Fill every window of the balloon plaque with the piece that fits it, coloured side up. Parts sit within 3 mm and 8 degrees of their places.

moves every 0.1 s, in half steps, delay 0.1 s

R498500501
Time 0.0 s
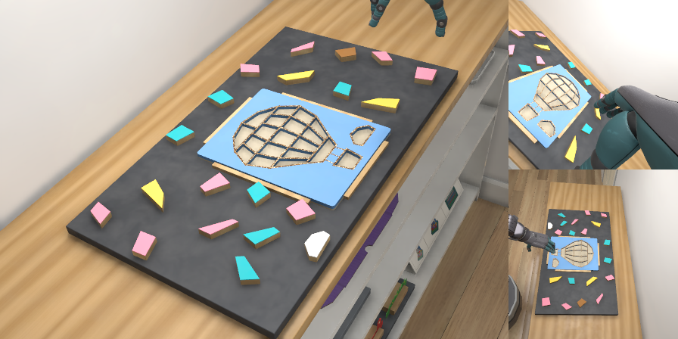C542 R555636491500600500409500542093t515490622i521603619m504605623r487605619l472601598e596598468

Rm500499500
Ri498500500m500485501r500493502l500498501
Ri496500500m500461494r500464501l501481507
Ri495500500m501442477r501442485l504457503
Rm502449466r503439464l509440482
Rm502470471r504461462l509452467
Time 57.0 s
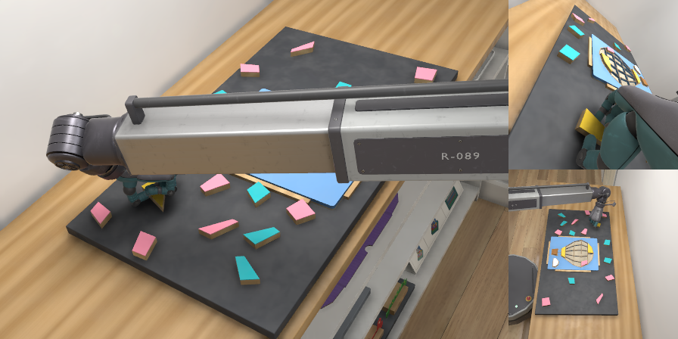C542 R439693457500600500584500554007t518528603i518567605m506534582r492530575l483531566e442642433

R499472503m500499496r500499496l501499496
R501480502m500499496r500499496l501499496
Rm500499496r500499496l500499496
Rm500499496r500499496
Rm500499496r500499496l500500498
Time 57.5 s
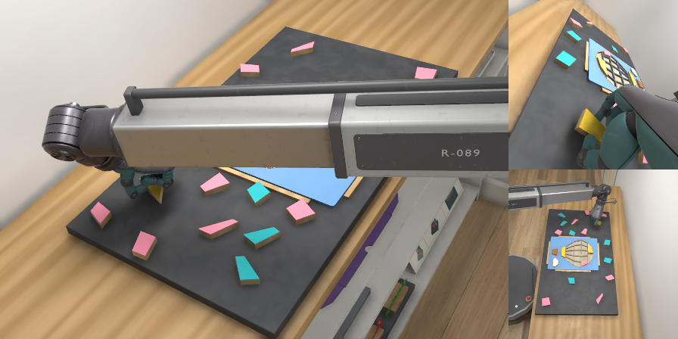C542 R439689457500600500584500554005t518529604i518566605m507532576r492529569l484530559e442638432

R502498506498498501500m500500496r500499496l500501498
R514494518498484501500
R529490532500466500500
R545488547500450500500m500501498r500501498
R553488554498440501500
R557492559498436501500
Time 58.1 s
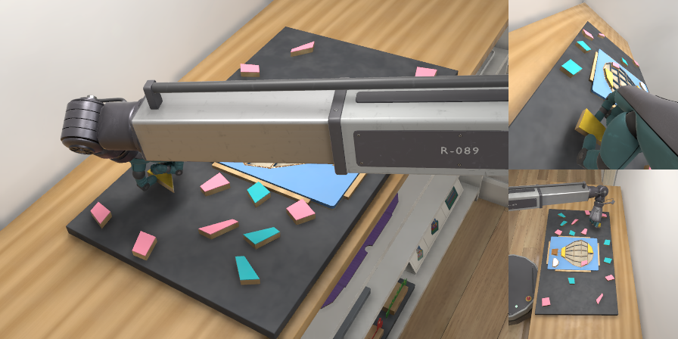C542 R444687462500600499571500570005t518529604i518566605m507532571r492528565l483531557e451636434

R558496561500436500500r500501498
R558498561501436502500
R558498561501434502500
R557500559500436500500
R558500561500436500500
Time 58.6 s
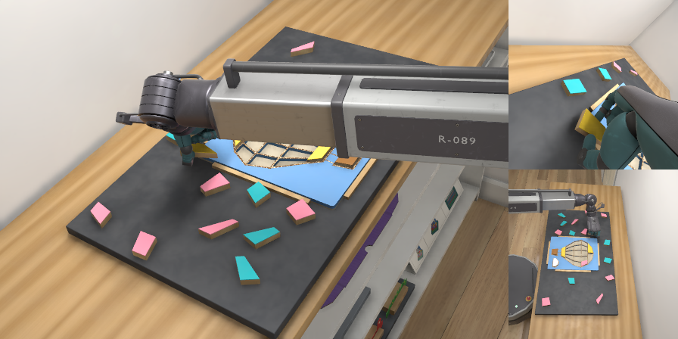C542 R459686478501600498521501598006t518529604i518566605m507533570r492529564l483531557e480634442

R558500561498436501500
R558500561499434503500
R555500560499434503500
R555502560500436500500
R556506562500438500500
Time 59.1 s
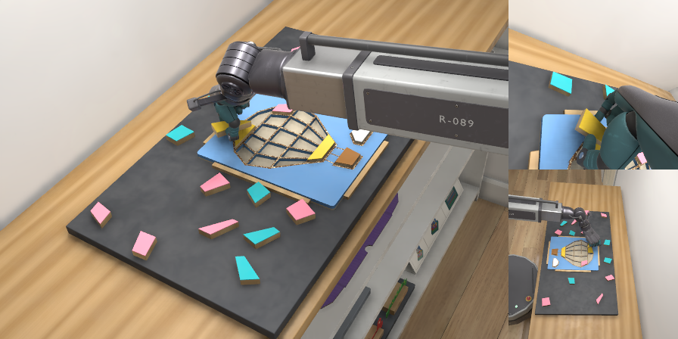C542 R474686493502600498463503593006t518529604i518566605m507533570r492529564l483531557e507633456

R555508560500438500500
R546510550501448502500
R533510536501462502500
R517508520500480500500
hold
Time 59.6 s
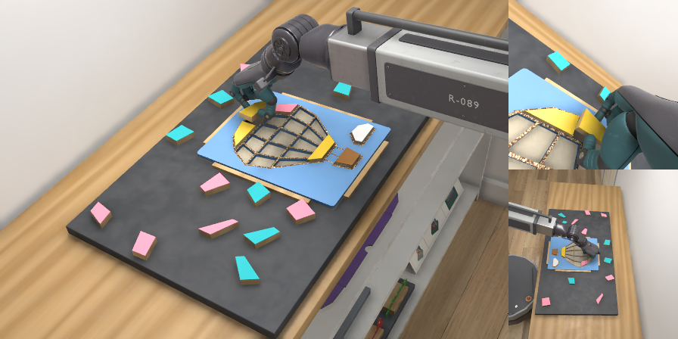C542 R486688506502600499424502565006t518529604i518566605m507533570r492529564l483531557e526635474

hold
hold
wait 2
R497502499
hold
hold
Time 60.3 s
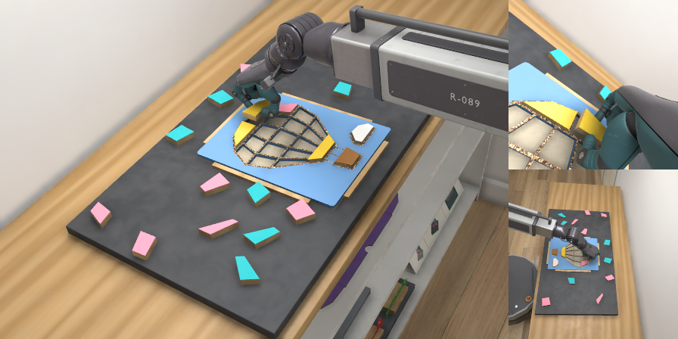C542 R487689507503600499422503563006t518529604i518566605m507533570r492529564l483531557e527635475

R500500500
hold
hold
R500506500
R500512500
R500512500
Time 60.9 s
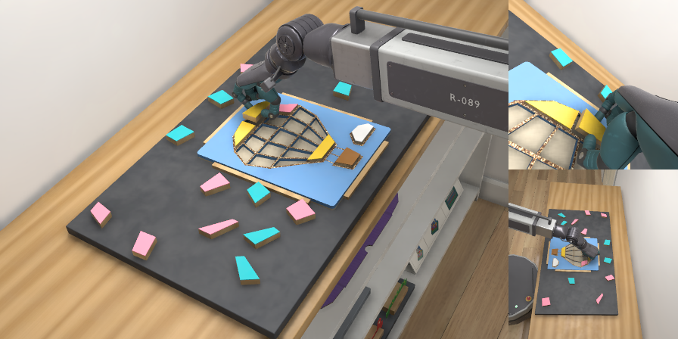C542 R487690506503600499422503563006t518529604i518566605m507533570r492529564l483531557e527636475

R498512501
R498510501500498500500
R498508501t500504498i500497499
Rt500501500i500499500
Rt500499500i500501500r500500499
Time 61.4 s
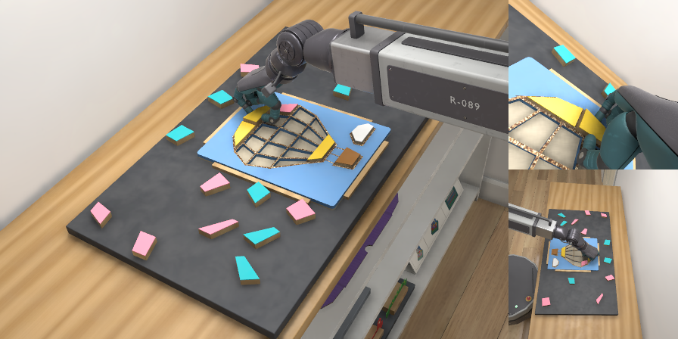C542 R487692506503600499422503562006t518529604i518567605m507533570r492529564l483531557e527638475

Rr500500499
Rt500499500i500501500r499500500
Rt500498500r499500500
Ri500501500r500500499
Rr500500499
hold
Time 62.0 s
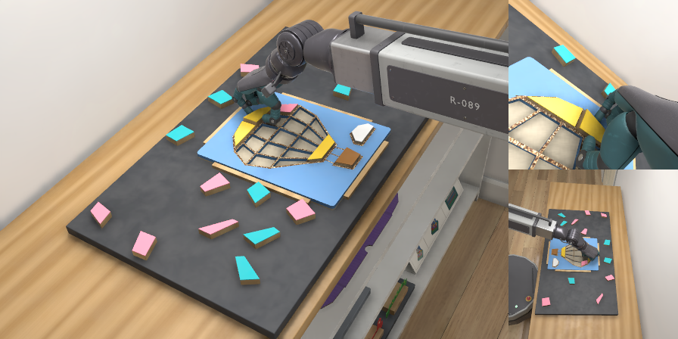C542 R487692506503600499422503562009t518526604i518568605m507533570r492529565l483531557e527638475

Rm500501506r500500503l500500505
Rm500501511r499501506
Rt499499500i499501500m500502511l500501510
R501486502m499502510l500500505
R499472504500504500500i500501500m500501503r500501503
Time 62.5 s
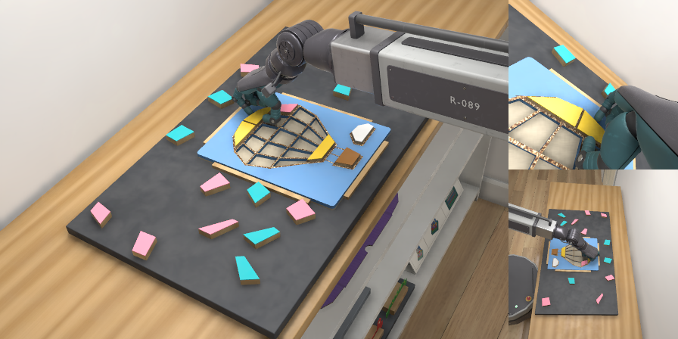C542 R487692506503600499422503562011t518526604i517569605m507534580r492530570l483531562e527638475

R497470522500516500500m500501503r500501503l500501502
R493478544500532500500m500501503r500501503
R490486566500546500500r500501503l500501502
R489494577502554499500m500501502r500501503l500501502
R489498583502560499500r500500503l500501505
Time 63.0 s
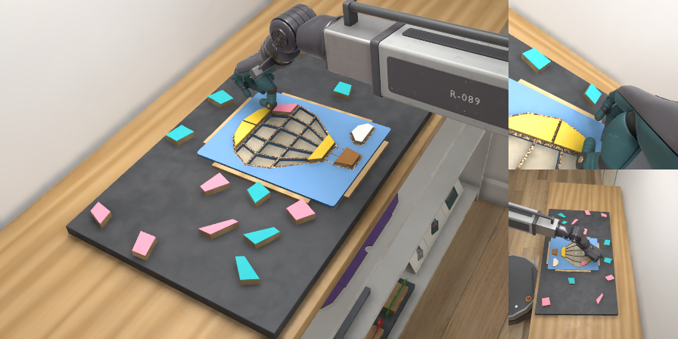C542 R486686514502600498436503577013t517525604i517570605m506535586r492531575l482532566e523633478

R487502584503560501500
R487502584503560501500l500500503
R489504583502560499500
R490506585504562499500
R489510581504560499500
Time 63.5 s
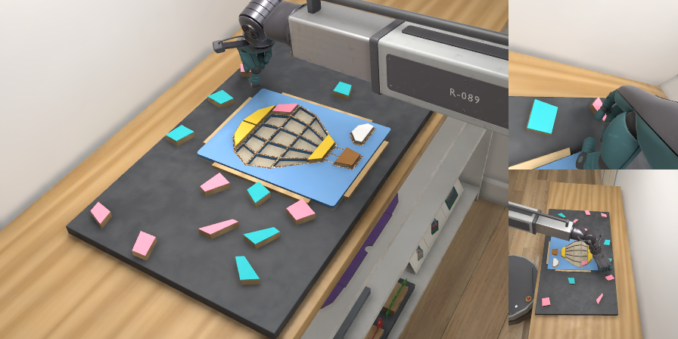C542 R484686535500600498483502599013t517525604i517570605m507536587r492531579l482532571e509634492

R491514568504550499500
R493518551502536499500
R496514527502520499500
R499506509
hold
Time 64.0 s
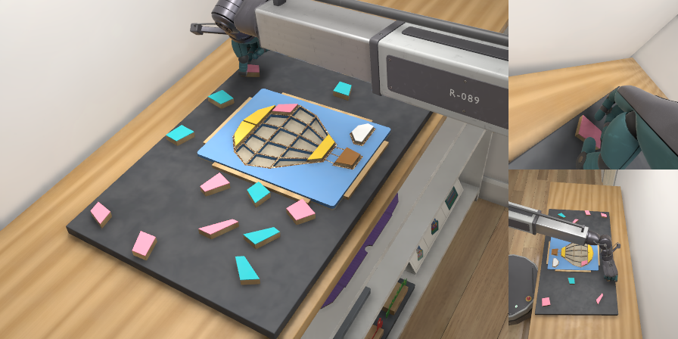C542 R482689551500600500522500598013t517525604i517570605m507536587r492531579l482532571e496637505

hold
R500510500
R498518501
R499518503
R498512501
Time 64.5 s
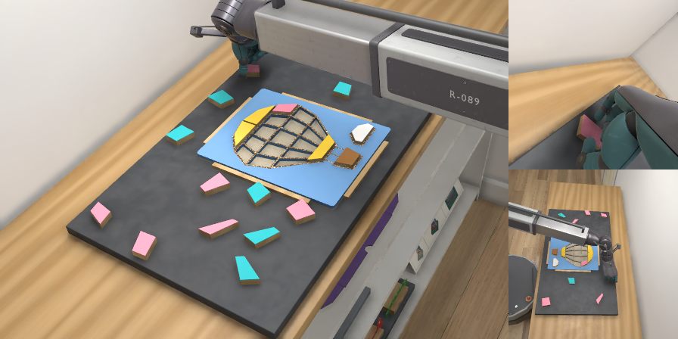C542 R482691551500600500522500598013t517525604i517570605m507536587r492531579l482532571e496639505

hold
hold
Rt501502500i500499500
Rt500505500i500495500
hold
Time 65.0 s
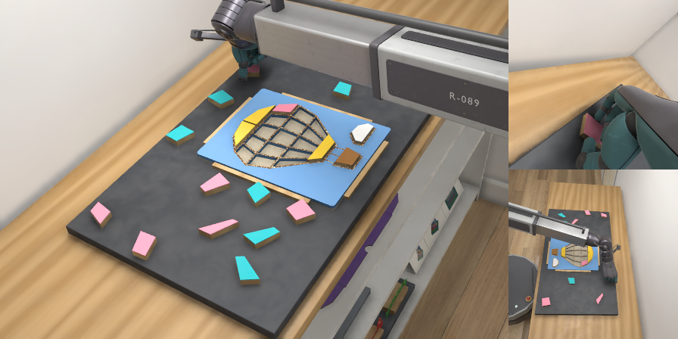C542 R482692551500600500522500598013t517525604i517570605m507536587r492531579l482532571e496640505

Rt500504500i500495500
Rt500499499i500499499
Rt501502498i501497498m500499497r500499497l501500498
Rt501503498i501497498m500498496r500499496l501499496
R501496502t501505498i501495498m500498496r500499496l502499496
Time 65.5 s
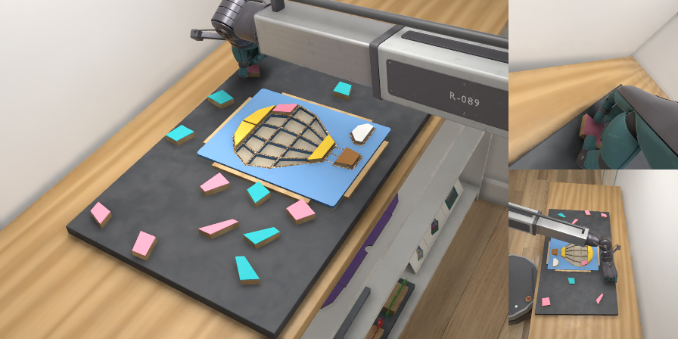C542 R482692551500600500522500598008t517528604i518566604m507536586r492531578l482532570e496640505

R500488500m500498496r500499496l502499496
R500476500t499505498m500498496r500499496l502499496
R498470501m500499496r500499496l501499496
R498480501m500499496r500499496l501499496
R498492501i501494498m500499496r500499496l500500497
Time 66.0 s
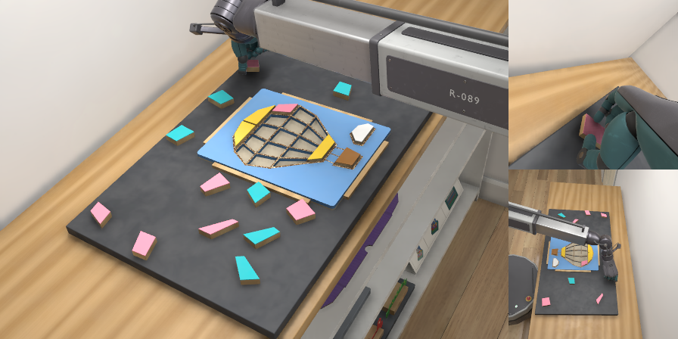C542 R482688551500600500522500598005t518529604i518566605m507533580r492530572l484530563e496637505

Rm500499496r500499496l500500497
Rm500499496r500499496
R503498497500502500500m500500496r500499496l500500498
R517492474500510500500
R533484445500522500500
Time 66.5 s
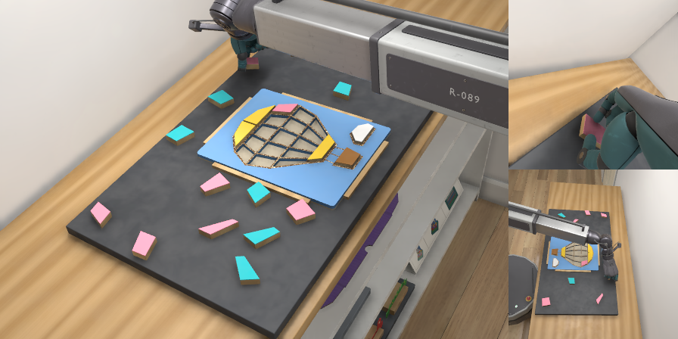C542 R482687551500600500522500597005t518529604i518566605m507532573r492528567l483530558e496636505

R549484419502532499500m500501498r500501498l500501499
R560492405503538501500
R562498398503542501500
R563498397502542499500m500500499r499501497
R561500396501542497500
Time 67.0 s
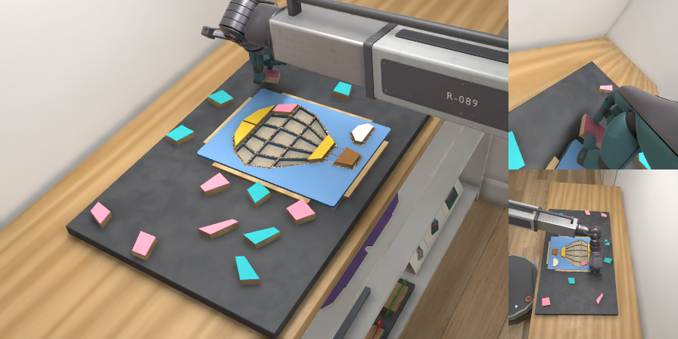C542 R495684530499600502549499587005t518529604i518566605m507533570r492529565l483531556e503633486

R560502401501540497500
R549510419499534498500
R537516440499526498500
R519514467
R505506490
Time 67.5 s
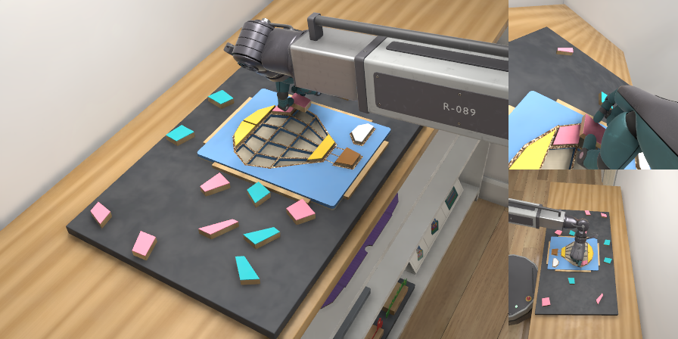C542 R508686508500600505574497568005t518529604i518566605m507533570r492529564l483531556e510635469

hold
hold
hold
R500506500500502500500
R498512501
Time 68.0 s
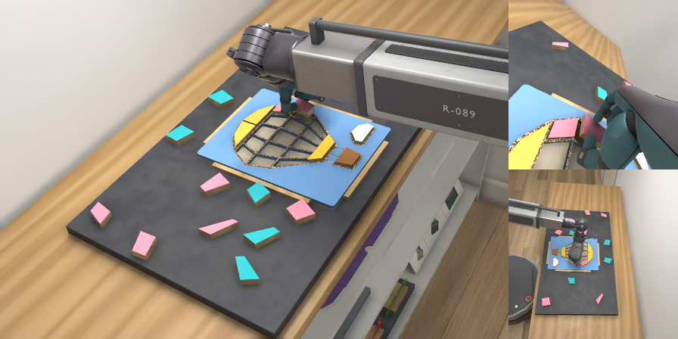C542 R509687506501600504575497567005t518529604i518566605m507533570r492529564l483531556e510635468

R498514501
R499512503
R501510502
R500508500
R498508501
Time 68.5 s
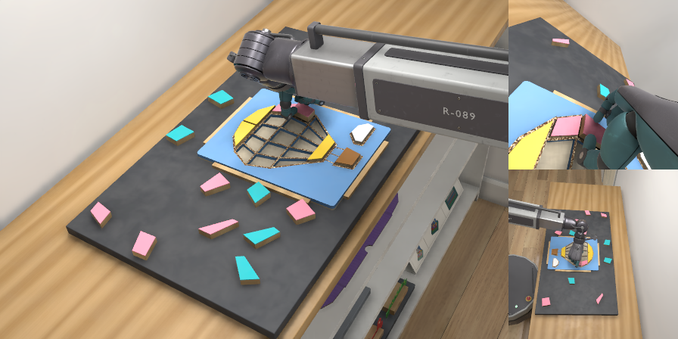C542 R509689506501600504575497566005t518529604i518566605m507533570r492529564l483531556e510638468

R498510501t500503499i501495498r500500499
Rt500501499i500498499
Rt500499500i500501500r499500500
Rr499500500
Rt500498500i500502500r500500499
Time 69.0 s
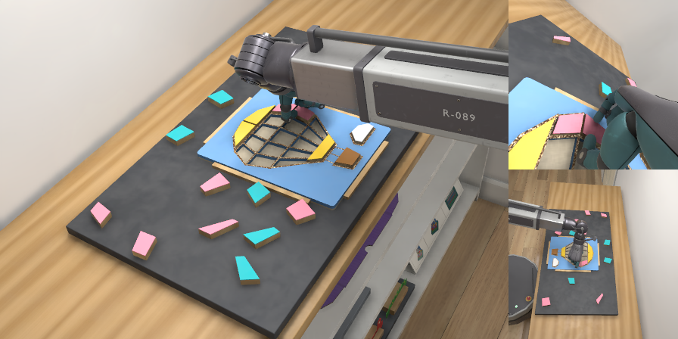C542 R509691506501600504575497566005t518529604i518566605m507533570r492529564l483531556e510639468

Rt500498500i500502500m500501507r500500503l500501504
Rm500501511r500501506l500500506
Ri499501500m500502511l500500507
Rm499503508l500500509
Rm499502506r500501503l500501507
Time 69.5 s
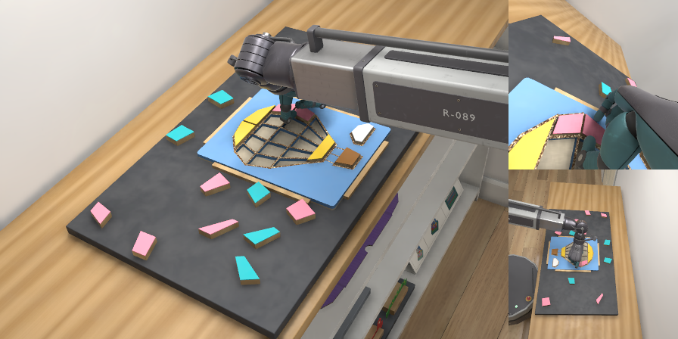C542 R509691506500600504575497566009t518526604i518569605m507534580r492530570l482531561e510639468

Rm500501503r500501503l500501504
Rt499498500i500502500m500501503r500501503l500501502
R499490503t499496501i499504500r500501503l500501502
R504478505500498500500l500501502
R526474523498492501500r500500502
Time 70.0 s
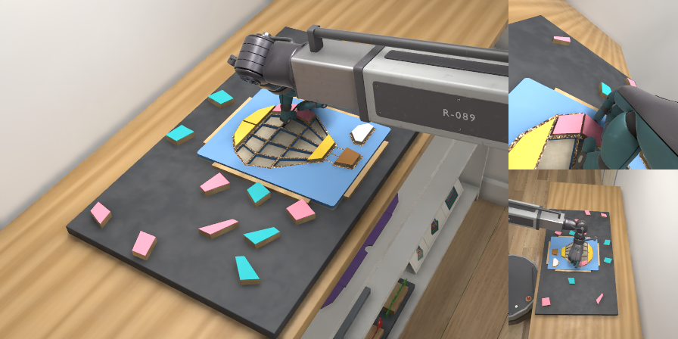C542 R509690506500600504575497566014t517525604i517571605m506536586r492531575l481532568e509638468

R553476546496486501500t500499500i500501500l501500501
R575486568496478499500r500500501
R587500579496474499500l501500501
R579516569496478499500l500500501
R558524550498484501500l500500501
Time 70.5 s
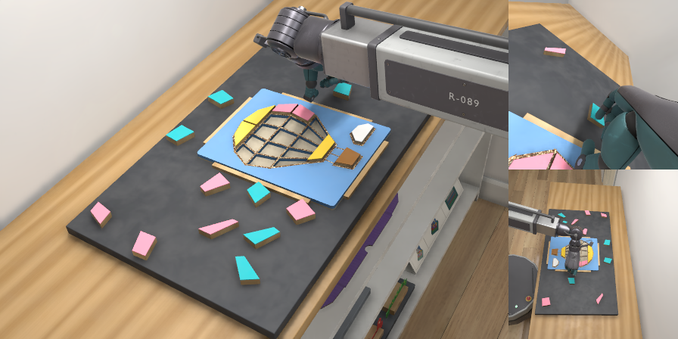C542 R523686519500600501565499576017t517522605i517573605m506536586r492531578l482532569e525634477

R530518528500490500500l500500501
hold
hold
hold
R500512500
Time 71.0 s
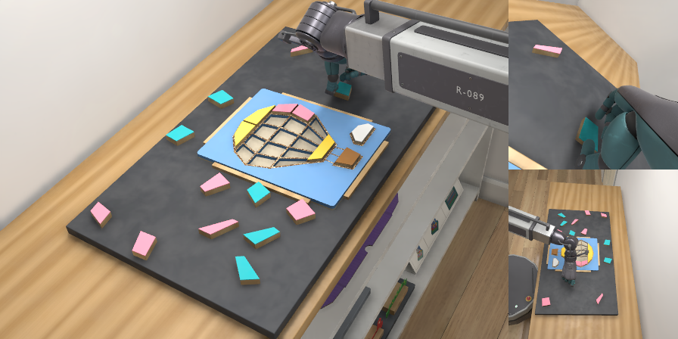C542 R532689526500600500558501581017t517522605i517573605m506536586r492532578l482532570e534636482

R501520502
R501518502
R499510503
hold
hold
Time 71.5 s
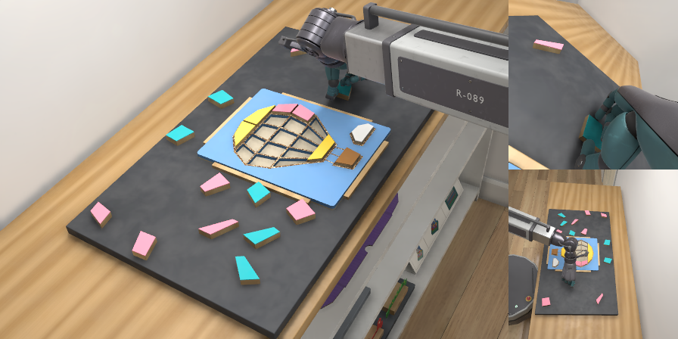C542 R532692526500600500558500581017t517522605i517573605m506536586r492532578l482532570e534639482

Rt500502499i500498500
Rt500505499i500495500
hold
Rt501504500i501495500
Rt500501500i500498499
R498502501500498500500t500503499i501496498m500499497r500499496l501500498
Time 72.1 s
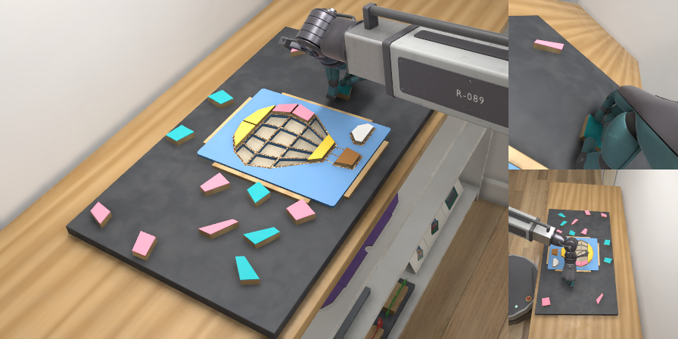C542 R532692526500600500558500581013t517525604i517570606m506536586r492532578l482532570e534639482

R498502501i501496498m500498496l502499496
R498496501t501505498i501495498m500498496r500499496
R498488501m500498496r500499496l502499496
R498478501m500498496r500499496l501499496
R500472500t500505498m500499496r500499496l501499496
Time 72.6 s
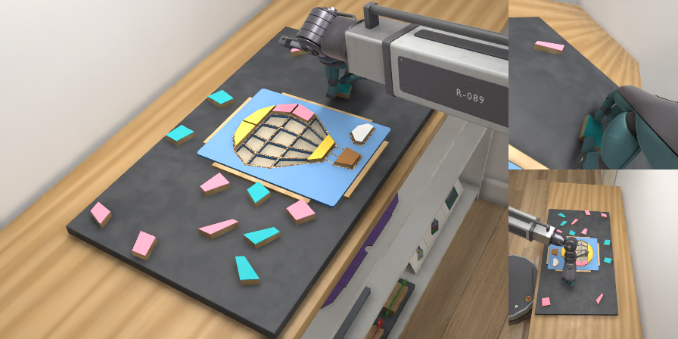C542 R532691526500600500558500582011t518525604i518569605m506534582r492530574l483531566e534638482

R500480500m500499496r500499496l501499496
R499492503m501499496r500499496l501500497
Ri501494498m501499496r500499496l500500497
Rm500499496r500499496
R497500499499498498500m500500496r500499496l500501498
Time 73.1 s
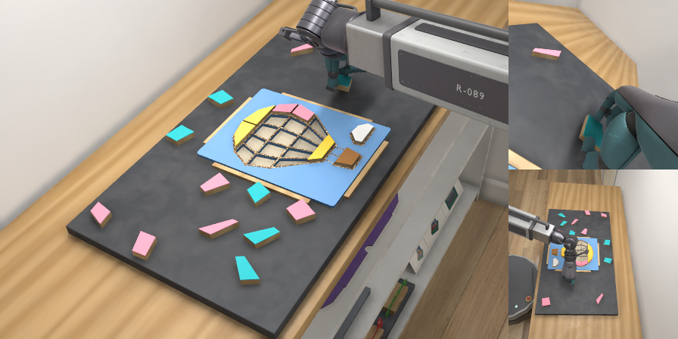C542 R532687526500600500558500582010t518526604i518569605m507532575r492529568l484530559e534635482

R487494492502484499500
R474488483502468499500
R463488476500452500500m500500498r499501498
R453490473501444502500
R450494470501438502500
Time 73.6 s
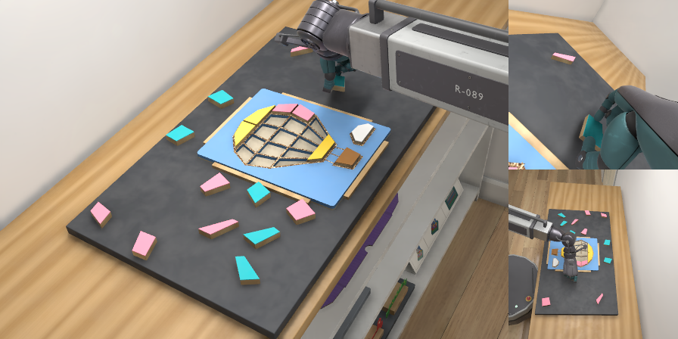C542 R527685523501600500540499592010t518526604i518569605m507532571r492528565l483531557e535633477

R450496468501438502500
R452500469501438502500
R452500469501438504500
R453500471499438504500
R451500472499438503500
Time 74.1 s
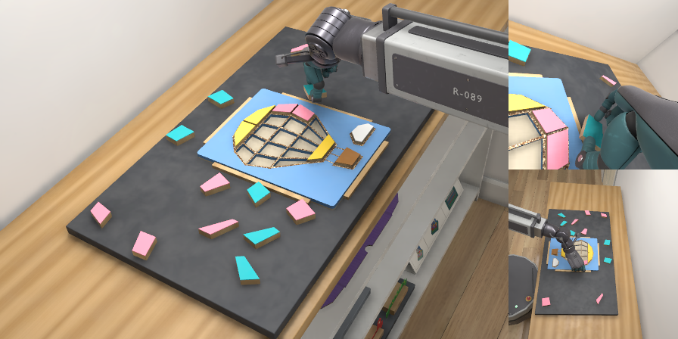C542 R515685515499600501485499599010t518526604i518569605m507532570r492529565l483531557e539632469

R451500472499438503500
R450500470499438503500
R452504469499438504500
R453508471499438504500
R462510479499450503500
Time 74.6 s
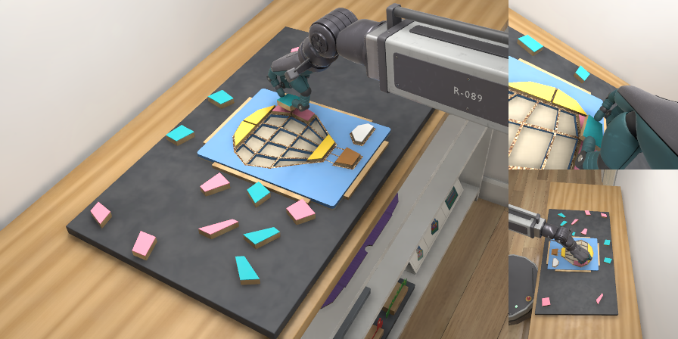C542 R502685507498600501435498576010t518526604i518569605m507532570r492529565l483531557e540633469

R470512485497464503500
R482508491497480503500
R493504498
hold
hold
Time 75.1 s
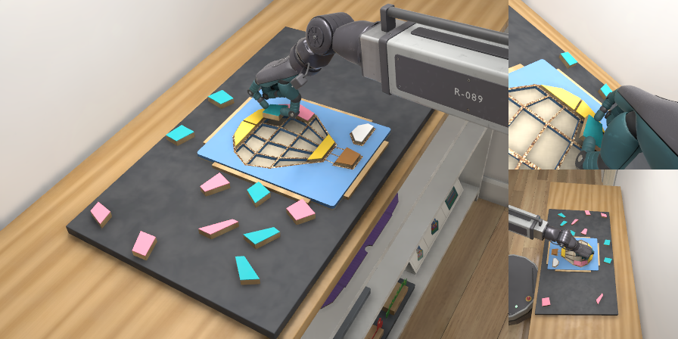C542 R496686503496600499417497555010t518526604i518569605m507532570r492529565l483531557e538634472

R500508500
R500514500
R500514500
R498512501
R498510501
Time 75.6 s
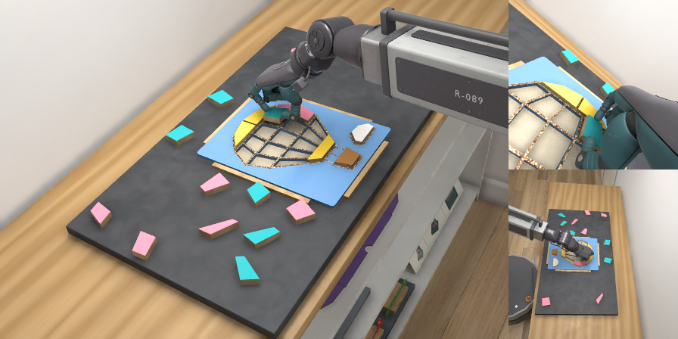C542 R496689503496600499417497555010t518526604i518569605m507532570r492529565l483531557e539636472

R498508501
R498506501
R498506501t499503499i500495498
Rt500501500i500498500
R500502500t500499500i500501500r500500501
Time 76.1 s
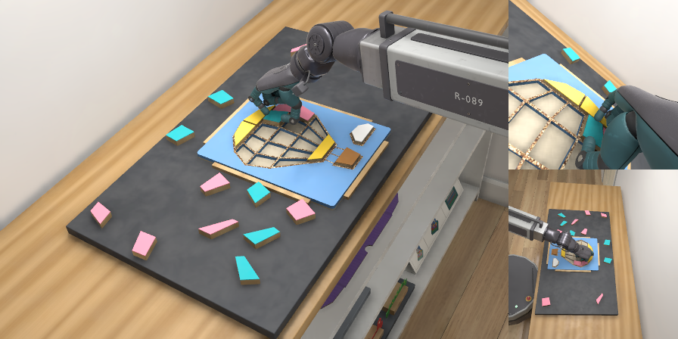C542 R496691503496600499417497555010t518526604i518569605m507532570r492529565l483531557e538638473

Rr500500501
Rt500498500i500502500r500500499
Rt500498500i500503500m500501506r500500503l500500502
Rm500502509r500501505l499501505
Rt499499500m499503510r500501506l500499508
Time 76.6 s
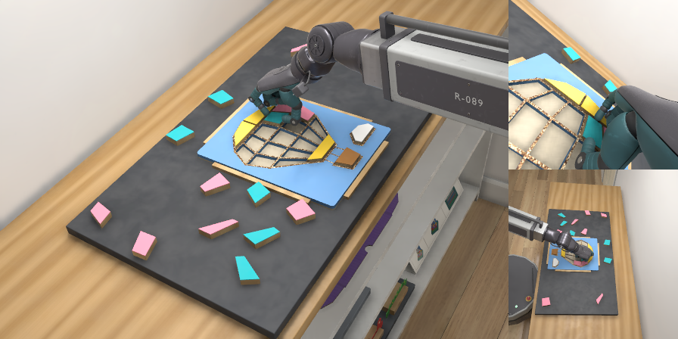C542 R496691503496600499417497555013t518524604i518571605m507532571r492529566l483531557e539638472

Ri499500500m499503509l500501509
Rm499502507r500501503l500501505
Rm500501503r499501503l500501502
Rm500501503r499501503l500501502
Rr499501503l500501502
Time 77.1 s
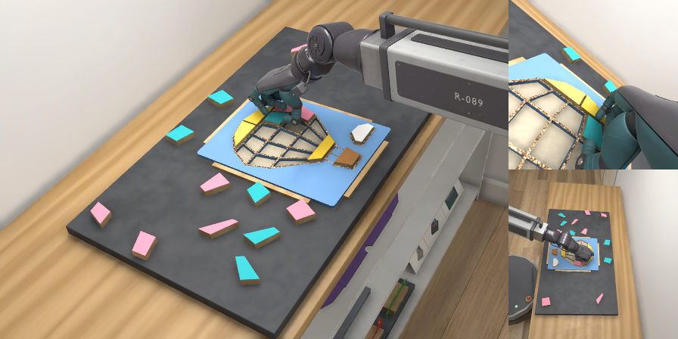C542 R496691503496600499417497555016t517523604i517573605m506536584r491530575l482532567e539638472

Rr500501503l500501502
R499490503l500500502
R500482506t500502500i500498500m500500501l500500503
R509478533499508498500t501505500i501495500
R517480566501518497500i501495500
R523486598501526497500i501495500
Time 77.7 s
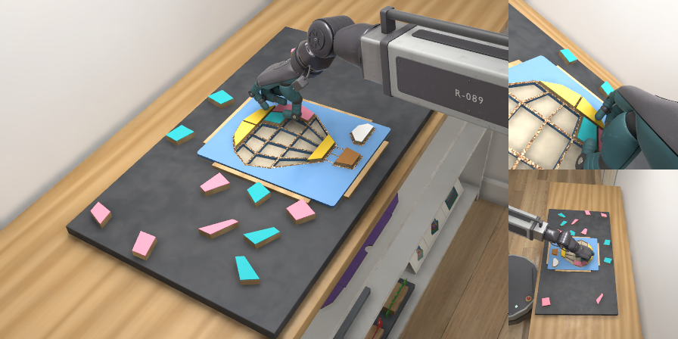C542 R497688505496600499418498557013t517525604i517571606m506536586r491532578l482532570e539635474

R528494613501530497500t500502500
R531498622501534497500t500502500
R532502624501534497500t500500499i500497498m500500499r500500499l501500500
R532502624501534497500t500499500i500500499m500501500
R533504626501534497500t500501500
